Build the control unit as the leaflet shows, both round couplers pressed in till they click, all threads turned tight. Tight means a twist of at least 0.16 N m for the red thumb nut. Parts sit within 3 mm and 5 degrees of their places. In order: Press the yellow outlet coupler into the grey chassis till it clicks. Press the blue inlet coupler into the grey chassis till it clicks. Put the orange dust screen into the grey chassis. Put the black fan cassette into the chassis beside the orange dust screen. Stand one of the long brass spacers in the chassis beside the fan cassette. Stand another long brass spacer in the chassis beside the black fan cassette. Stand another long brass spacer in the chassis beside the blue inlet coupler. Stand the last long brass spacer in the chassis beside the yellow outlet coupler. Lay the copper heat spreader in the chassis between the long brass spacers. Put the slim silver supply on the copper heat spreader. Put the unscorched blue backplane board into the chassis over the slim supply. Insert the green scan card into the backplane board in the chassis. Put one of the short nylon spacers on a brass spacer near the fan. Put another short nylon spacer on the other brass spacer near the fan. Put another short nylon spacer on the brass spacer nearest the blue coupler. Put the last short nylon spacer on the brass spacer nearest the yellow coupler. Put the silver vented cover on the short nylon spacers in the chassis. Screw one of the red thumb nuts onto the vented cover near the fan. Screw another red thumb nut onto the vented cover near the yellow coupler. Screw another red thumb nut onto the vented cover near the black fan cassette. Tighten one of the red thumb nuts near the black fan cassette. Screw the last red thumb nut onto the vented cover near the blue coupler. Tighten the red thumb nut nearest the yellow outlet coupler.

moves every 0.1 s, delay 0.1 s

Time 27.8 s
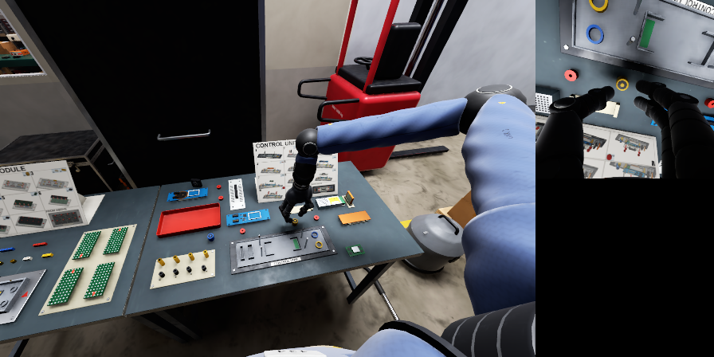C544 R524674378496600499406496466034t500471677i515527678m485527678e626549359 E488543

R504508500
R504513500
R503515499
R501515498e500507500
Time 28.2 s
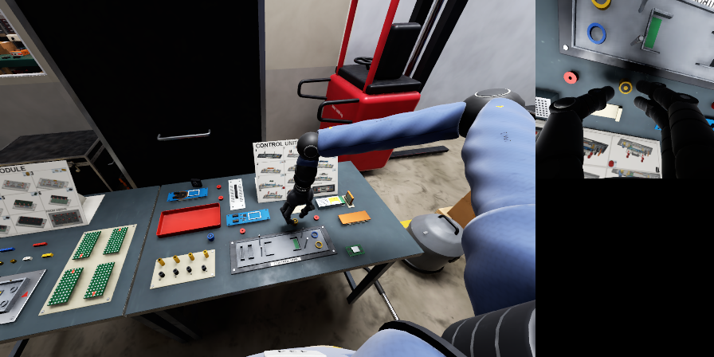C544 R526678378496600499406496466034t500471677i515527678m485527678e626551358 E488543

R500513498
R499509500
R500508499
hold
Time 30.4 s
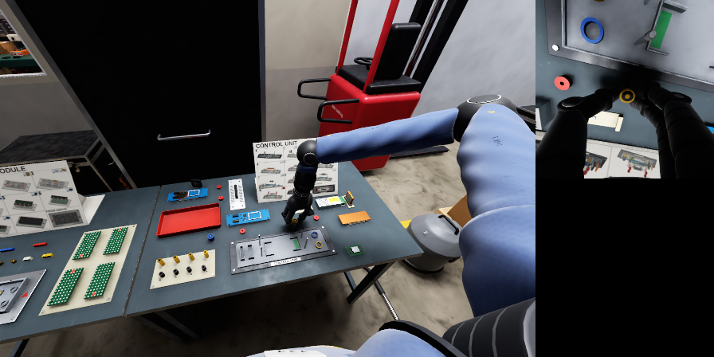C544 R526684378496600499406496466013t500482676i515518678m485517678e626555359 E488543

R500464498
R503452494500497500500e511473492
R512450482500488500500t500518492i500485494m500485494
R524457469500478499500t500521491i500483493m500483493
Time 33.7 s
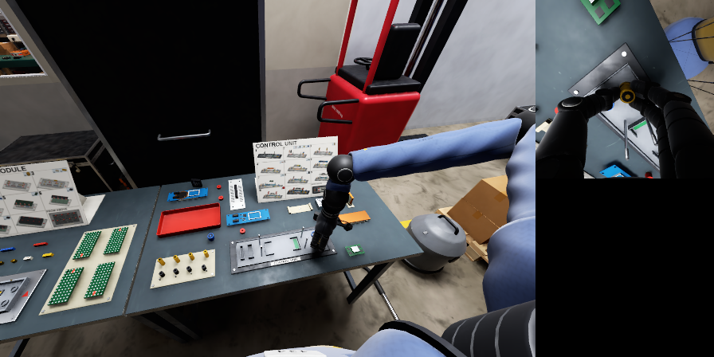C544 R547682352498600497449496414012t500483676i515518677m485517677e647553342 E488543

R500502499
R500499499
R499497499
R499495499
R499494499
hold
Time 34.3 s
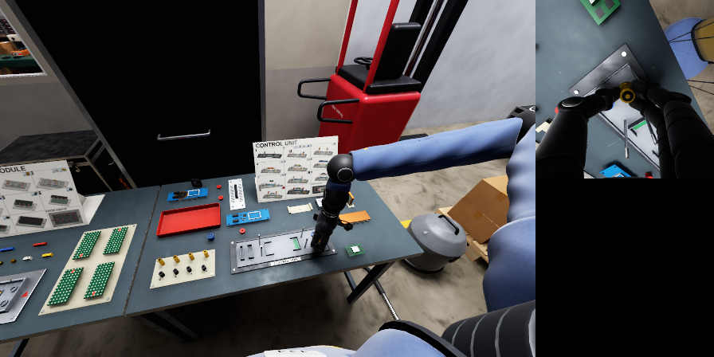C544 R547681351498600497449496414013t500483676i515518678m485517677e646553341 E488543

hold
R499498498
hold
hold
hold
R499499499
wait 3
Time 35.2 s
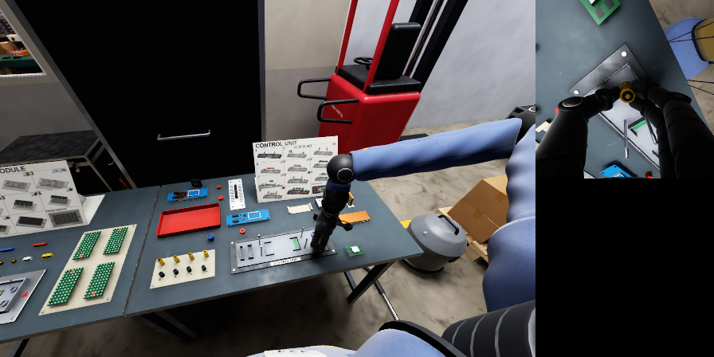C544 R547681351498600497449496414013t500483676i515518678m485517678e646553342 E488543

R499498499t500517492i500486495m500486495
R500496499t500505498i500496499m500496499
R500495499t500499500i500501500m500501500
Rt500498500i500502500m500502500
Rt500497499i500503499m500503499
R499497499t500496499i500504499m500503499
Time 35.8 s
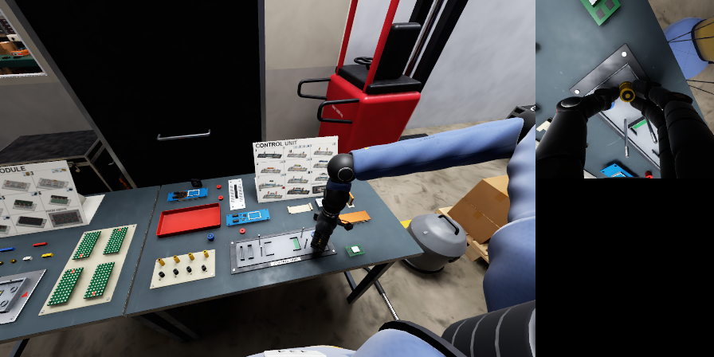C544 R547681351498600497449496414018t500480676i515521679m485520678e647552341 E488543

Rt500495500i500504499m500504499
Rt500496501i500502500m500504500
Rm500502501
hold
hold
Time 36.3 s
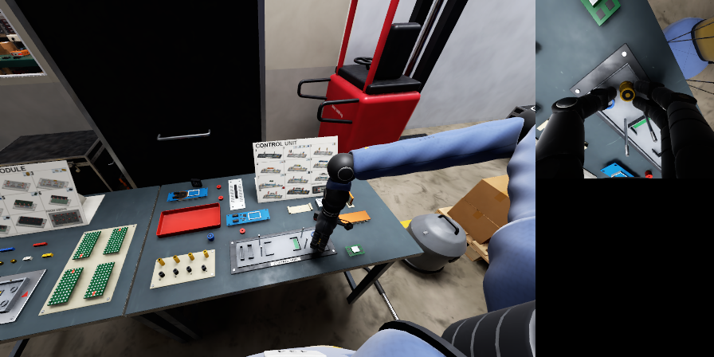C544 R547680351498600497449496414028t500475677i515524678m485525678e647552341 E488543

hold
R499492498
R499483498
R499471499
R496462499t500496500i500503500m500503500
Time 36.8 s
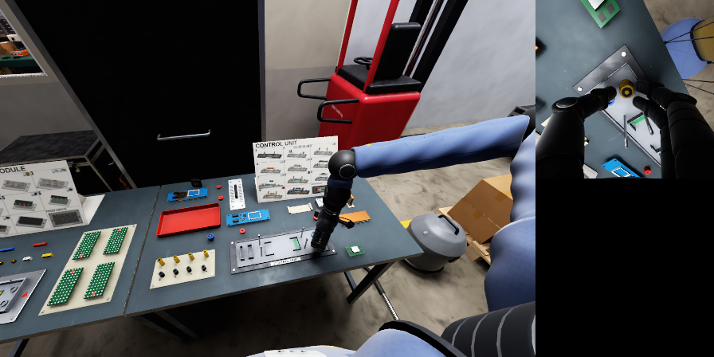C544 R547676351498600497449497414028t500475677i515524678m485525678e647551341 E488543

R484455500500501500500e495476504
R469456501e479474518
R452470503500502499500e461480534
R441487504499503499500e445489543
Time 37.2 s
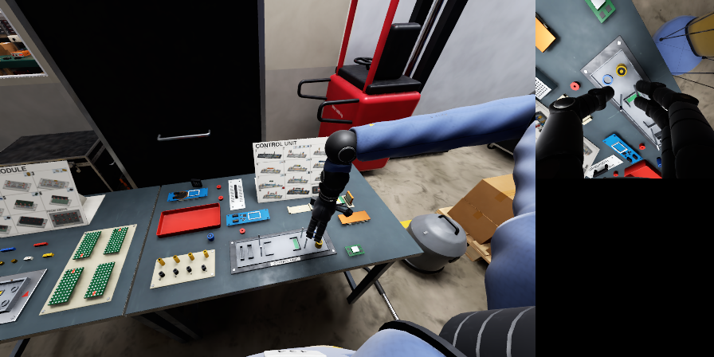C544 R538659352497600498448497414034t500471677i515527678m485527678e644542344 E488543

R436498505499503499500
R435501504500502500500
R437502503500503501500e440502533
R437501502500503501500
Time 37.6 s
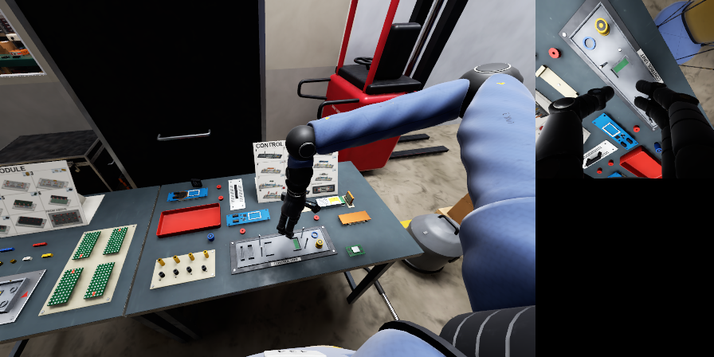C544 R513659354499600497445497417034t500471677i515527678m485528678e619539362 E488543

R436501503500503501500
R437503503501503500500
R437502504e441505519
R436502504501502501500e442503515
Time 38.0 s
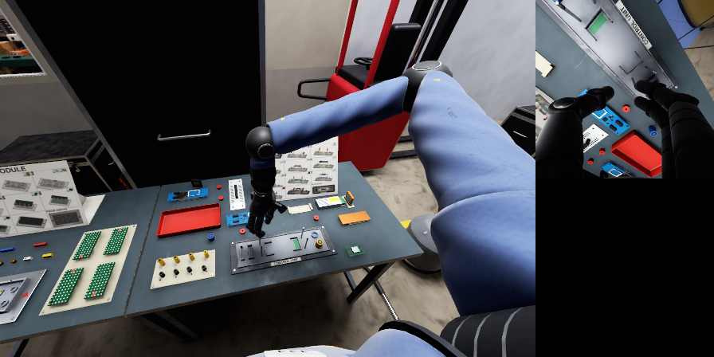C544 R486660357499600497441497419034t500471677i515527678m485528678e591540375 E488543

R436502504500503501500e443503512
R436501504500503501500e439501508
R436502504501503501500e435488504
R438503503501503501500e437489501
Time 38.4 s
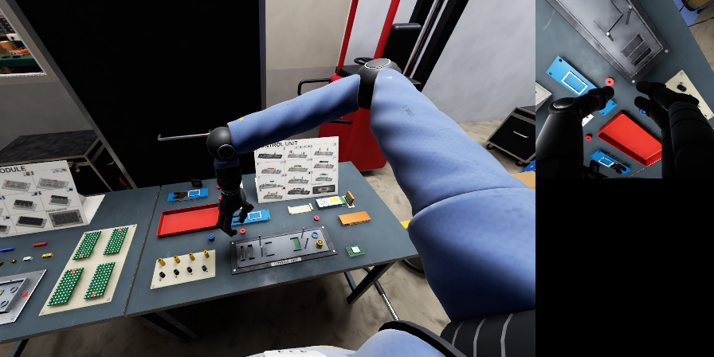C544 R457661360498600497438496422034t500471677i515527678m485528678e557538382 E488543

R443507504e446501500
R451515502500502501500
R468521502
R482523501501501501500
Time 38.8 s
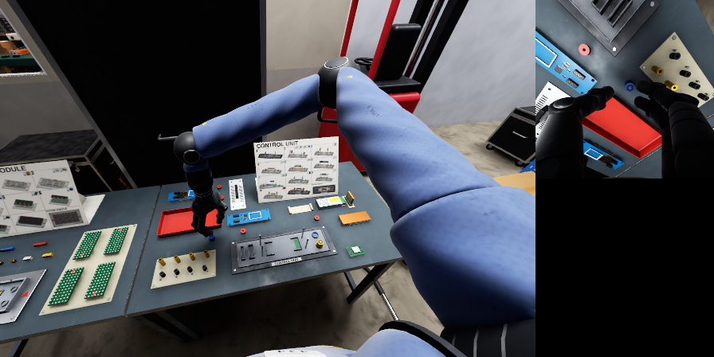C544 R438666362498600497435496424034t500471677i515527678m485528678e541540382 E488543

R492520500
R497513499
hold
hold
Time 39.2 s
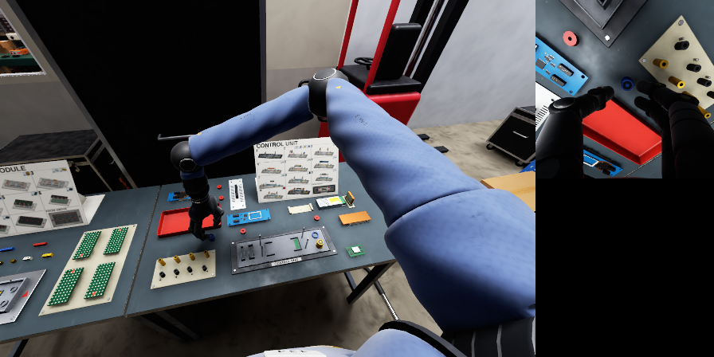C544 R435673362498600497435496424034t500471677i515527678m485528678e535546382 E488543

hold
hold
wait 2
R500500499
hold
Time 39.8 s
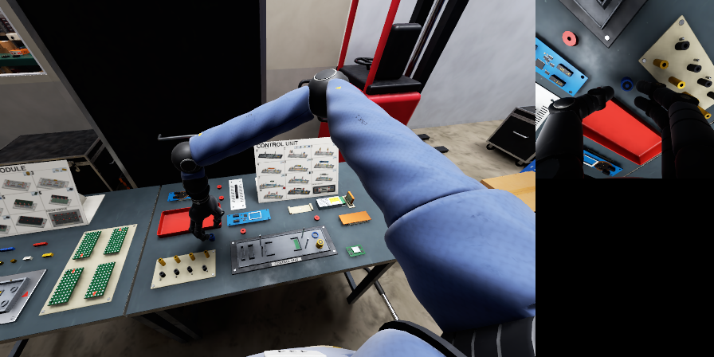C544 R435673362497600497435496424034t500471677i515527678m485528678e536546382 E488543

hold
R499499499
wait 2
R498506497
R498514496
R498519497e496513500
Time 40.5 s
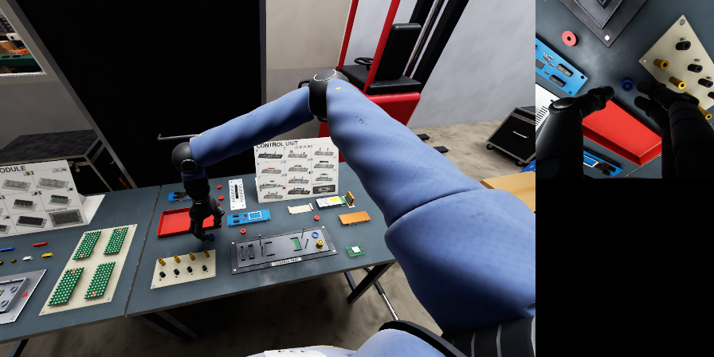C544 R435676362497600497435496424034t500471677i515527678m485528678e535549382 E488543

R499518499e497511500
R499515499
R500511499
R500506499
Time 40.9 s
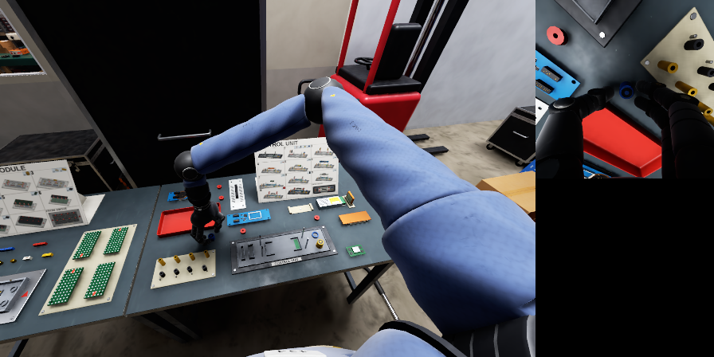C544 R435683361498600497435496424034t500471677i515527678m485528678e533553382 E488543

hold
hold
Rt500504500i500496500m500495500
Rt500505500m500494500
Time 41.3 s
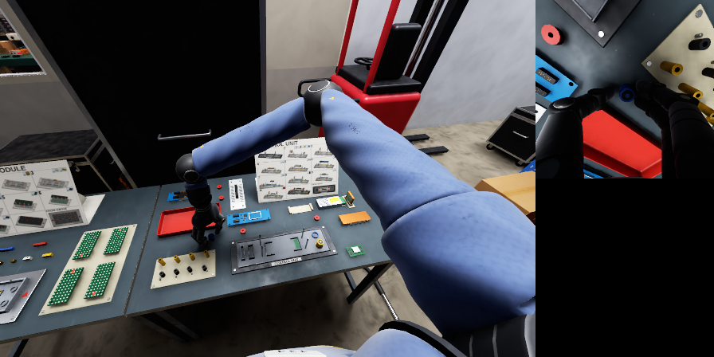C544 R435684361497600497435496424034t500471677i515527678m485528678e534553382 E488543

Rt500505500i500496500
Rt500505500i500496500m500494500
Rt500505500i500496500m500494500
Rt500505500i500496500m500494500
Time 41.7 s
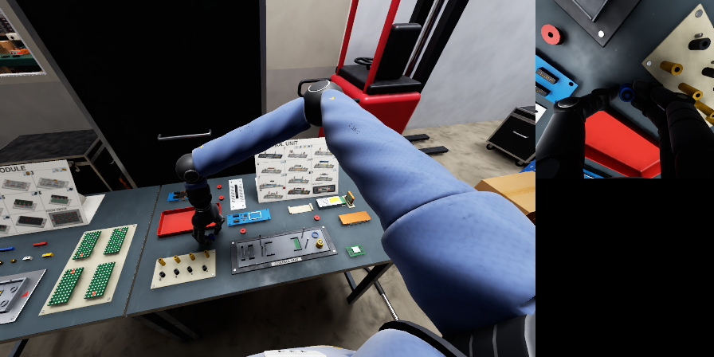C544 R435684361497600497435496424021t500478677i515522678m485520678e534553382 E488543

Rt500505500i500496500m500494500
Rt500501500i500501500m500499499
Rt500509496i500493497m500492496
Rt500519491i500486494m500485493
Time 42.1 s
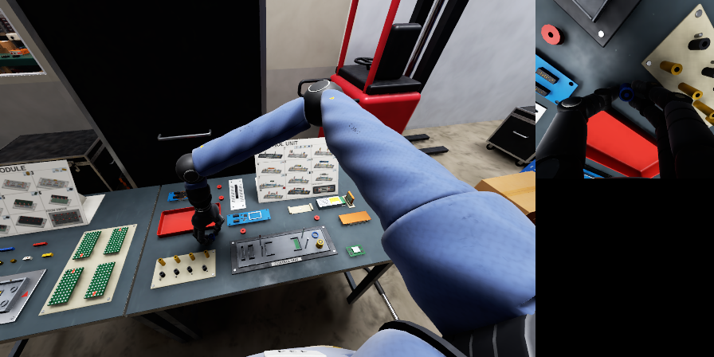C544 R435684361497600497435496424017t500480677i515520678m485517679e534553382 E488543

Rt500525487i500480492m500480491
Rt500523489m500481492
hold
hold
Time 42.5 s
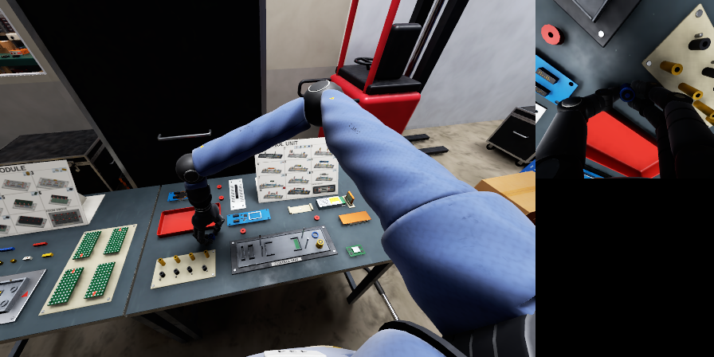C544 R435684361497600497435496424012t500483675i515519677m485515677e534553382 E488543

R499492498
R501484498500501500500
R509471499500504500500
R520463500500508500500
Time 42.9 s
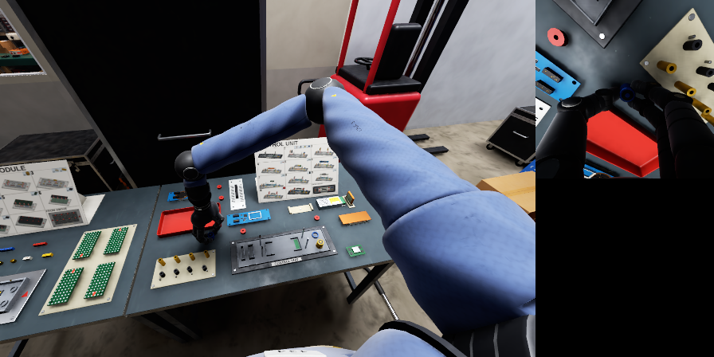C544 R435680361497600497434496425012t500483675i515519677m485515677e535551382 E488543

R537466499500515500500e542481502
R551476499500521499500e555486502
R559485499499524499500e560495499
R561488500499525499500e564497496
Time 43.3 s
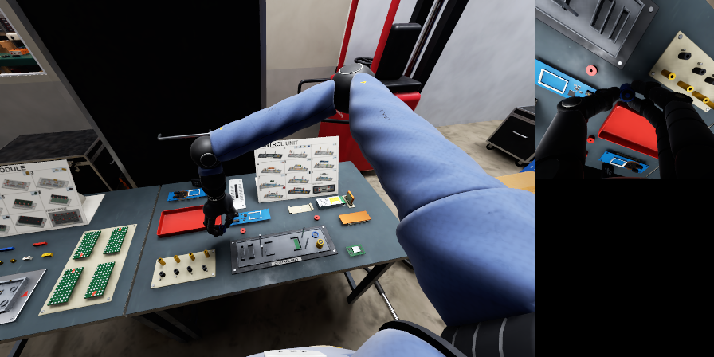C544 R452668361496600499418496442012t500483675i515519677m485515677e551544383 E488543

R562491500500525500500e568499493
R561491500500525500500e565498489
R561491500499525499500e565498486
R561492499499525499500e565500482
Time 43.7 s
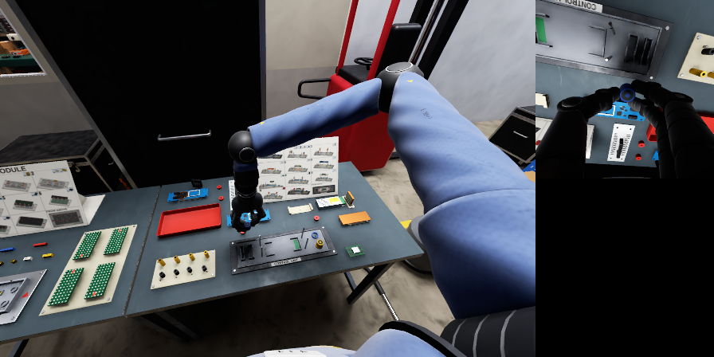C544 R478664361495600500403496476012t500483675i515519677m485515677e578541379 E488543

R560490499500525499500e567498479
R562490499500525499500e566497475
R561491500500525499500e567497471
R561491500500525499500e565498467
